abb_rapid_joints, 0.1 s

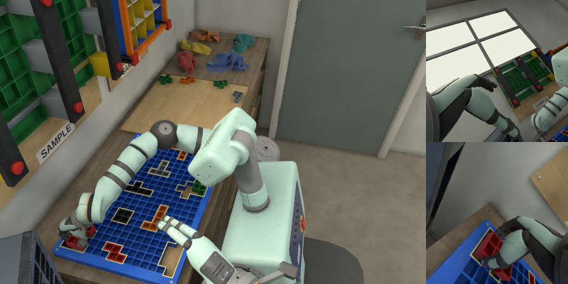R joints 124 20 -97 72 97 -81 109, 615 100 64, 0 -3 -100, 100 0 0, 45, tips 13 9 105, 17 66 105, 3 67 105. L joints 157 133 -37 130 156 -93 80, 197 266 474, 65 -49 -58, -63 7 -77, 81, tips 13 10 103, 18 -89 104, 3 -90 105. Torso joints 122. Base. Camera 78 556 954, 19 -74 -65, -97 -26 2
T_ROB_R: MoveAbsJ [123.7,19.6,-96.9,72.3,97.1,-80.5,108.7], vmax, fine, tool0;
T_ROB_R: g_MoveTo 45.2;
T_ROB_R: Set_thumb [12.6,8.5,104.5];
T_ROB_R: Set_index [17.4,66.2,105.3];
T_ROB_R: Set_middle [3.3,66.5,105.4];
T_ROB_L: MoveAbsJ [156.8,133.0,-36.7,130.2,155.9,-92.6,79.7], vmax, fine, tool0;
T_ROB_L: g_MoveTo 80.6;
T_ROB_L: Set_thumb [12.7,10.3,103.3];
T_ROB_L: Set_index [17.8,-89.0,104.3];
T_ROB_L: Set_middle [3.4,-89.5,105.2];
Set_torso [121.6];
Set_base [0.0,0.0,0.0];

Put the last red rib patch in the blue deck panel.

T_ROB_R: MoveAbsJ [123.2,19.3,-97.3,72.2,96.6,-80.4,108.9], vmax, fine, tool0;
T_ROB_R: g_MoveTo 30.8;
T_ROB_R: Set_thumb [13.5,26.2,102.4];
T_ROB_R: Set_index [17.8,55.2,104.2];
T_ROB_R: Set_middle [3.4,59.5,104.1];
T_ROB_L: MoveAbsJ [156.9,133.0,-36.7,130.2,155.9,-92.7,79.6], vmax, fine, tool0;
Set_base [-0.1,-0.1,0.0];
